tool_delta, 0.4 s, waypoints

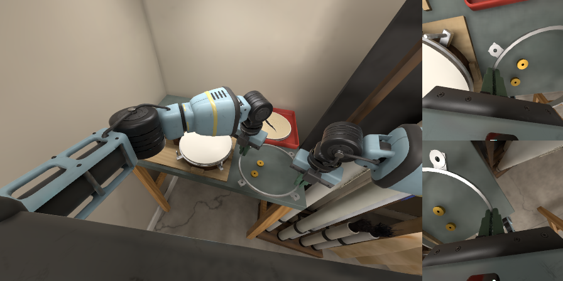R 294 460 217, 0 100 0, 79 0 -62, 4. L 126 459 346, 0 100 -1, 79 0 -62, 4. Base. Camera 501, 0 75 66, 100 0 0

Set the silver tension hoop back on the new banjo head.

R491461445500500499497 L492460447500500500496 B500500500
